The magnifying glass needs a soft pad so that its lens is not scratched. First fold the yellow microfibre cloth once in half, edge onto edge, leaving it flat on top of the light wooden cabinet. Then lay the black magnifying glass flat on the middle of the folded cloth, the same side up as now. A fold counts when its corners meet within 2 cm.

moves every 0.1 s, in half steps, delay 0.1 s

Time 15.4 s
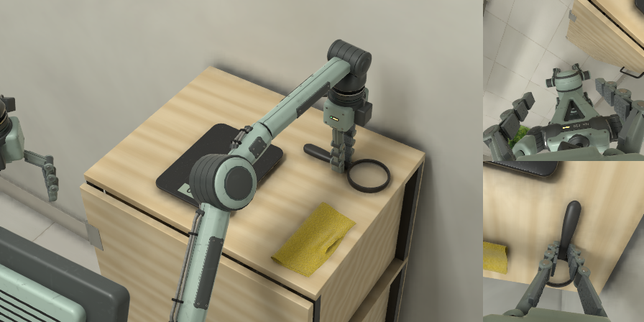C543 R540772536500600500557500582017e486721472 L399736478500600500599500517116e338697422

R497484490
R494466481500496500500
R486452467500480500500
R481452456500464500500
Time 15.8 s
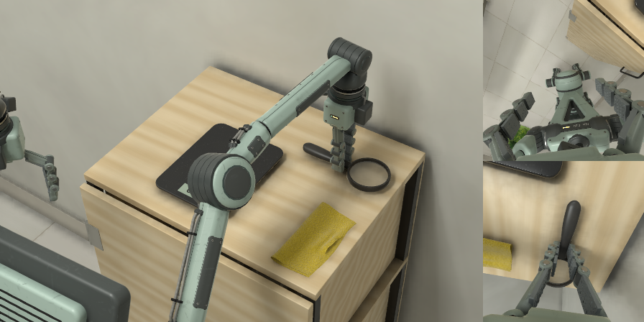C543 R540769534500600500557500582016e484719470 L399736478500600500599500517116e338697422

R482464450500456500500e473450457
R482478450498452500500e475454454
R483488452498452500500e475460456
R481494456498452500500
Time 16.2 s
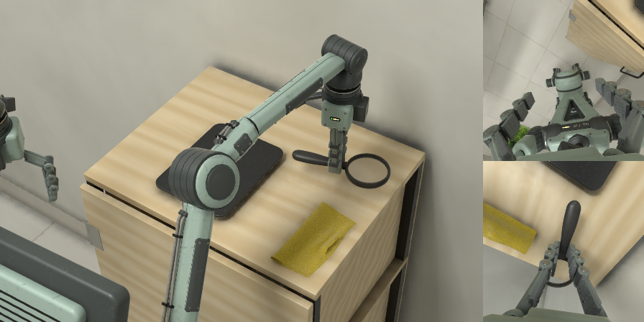C543 R536761524500600500528500596016e479709461 L399736478500600500599500517116e338697422

R483498456500452500500e468474469
R483498458500452500500e465478474
R483498458498452500500e465482478
R485498457498452500500e467484477
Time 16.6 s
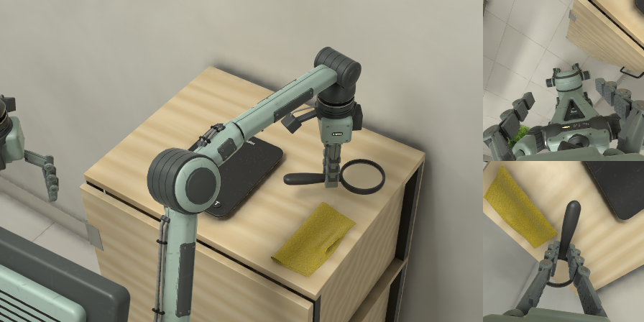C543 R532761514500600501491499600016e472702454 L399736478500600500599500517116e338698422

R483500458500452500500e465486478
R483500456500452500500e465486476
R483502454500452500500e463488478
R483502452498452500500e460492482
